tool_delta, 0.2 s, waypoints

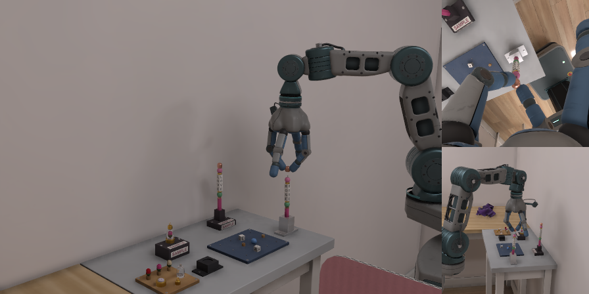R 184 330 1325, 0 100 1, 90 0 -43, 9, tips 0 -13 157, 110 0 149, 0 15 158, -110 0 149. Camera 521, 0 21 98, 100 -1 0

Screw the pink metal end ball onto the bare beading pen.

R500500508500500500491t500504498i500500500m500493497r500500500
